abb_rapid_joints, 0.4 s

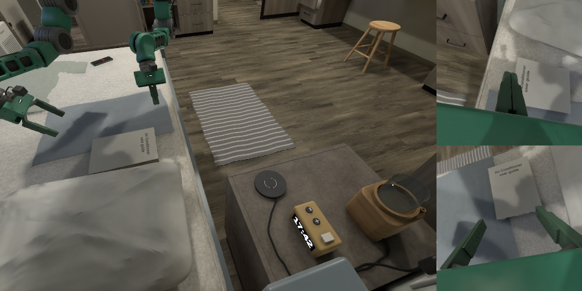R joints 43 -35 71 65 99 -150 138, 344 -373 195, 19 59 -79, 95 -31 0, 104. L joints -37 -25 33 98 8 -77 41, 447 -32 184, 65 -21 -73, -31 -95 0, 0. Torso joints 133. Base. Camera 1144 -222 681, -56 39 -73, 58 82 -1
T_ROB_R: MoveAbsJ [43.1,-35.4,70.6,65.0,99.2,-149.7,138.0], vmax, fine, tool0;
T_ROB_R: g_MoveTo 104.0;
T_ROB_L: MoveAbsJ [-36.7,-25.3,33.1,97.7,7.7,-76.6,41.2], vmax, fine, tool0;
T_ROB_L: g_MoveTo 0.0;
Set_torso [132.9];
Set_base [0.0,0.0,0.0];

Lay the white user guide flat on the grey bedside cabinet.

T_ROB_R: MoveAbsJ [43.2,-35.3,70.5,65.1,99.2,-149.7,138.0], vmax, fine, tool0;
T_ROB_L: MoveAbsJ [-36.7,-25.4,33.3,97.5,7.7,-76.5,41.3], vmax, fine, tool0;
Set_torso [96.2];
